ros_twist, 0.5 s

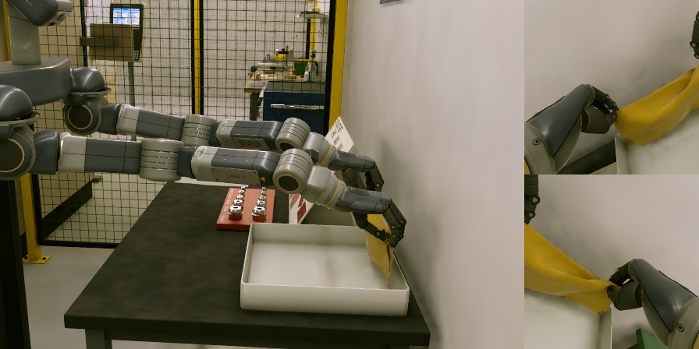R 821 -161 138, 43 1 -90, 90 1 43, 0, tips 16 50 119, 20 64 126, 4 62 125, -12 57 122, -27 59 109. L 819 43 156, 42 0 -91, -91 -1 -42, 0, tips 18 -51 120, 25 -59 126, 4 -50 123, -12 -49 122, -28 -51 110. Base. Camera 624 -1196 554, -5 96 -27, 100 6 2

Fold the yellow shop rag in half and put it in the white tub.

right_twist: {linear: {x: -0.002, y: 0.001, z: -0.014}, angular: {x: 0.00, y: 0.00, z: 0.00}}
right_gripper: {position: 0.000}
right_thumb: {thumb_x: 0.000, thumb_y: 0.000, thumb_z: 0.000}
right_index: {index_x: 0.000, index_y: 0.000, index_z: 0.000}
right_middle: {middle_x: 0.000, middle_y: 0.000, middle_z: 0.000}
right_ring: {ring_x: 0.000, ring_y: 0.000, ring_z: 0.000}
right_little: {little_x: 0.000, little_y: 0.000, little_z: 0.000}
left_twist: {linear: {x: -0.004, y: 0.000, z: -0.017}, angular: {x: 0.00, y: -0.01, z: 0.00}}
left_gripper: {position: 0.000}
left_thumb: {thumb_x: 0.000, thumb_y: 0.000, thumb_z: 0.000}
left_index: {index_x: 0.000, index_y: 0.000, index_z: 0.000}
left_middle: {middle_x: 0.000, middle_y: 0.000, middle_z: 0.000}
left_ring: {ring_x: 0.000, ring_y: 0.000, ring_z: 0.000}
left_little: {little_x: 0.000, little_y: 0.000, little_z: 0.000}
cmd_vel: {linear: {x: 0.000, y: 0.000}, angular: {z: 0.000}}
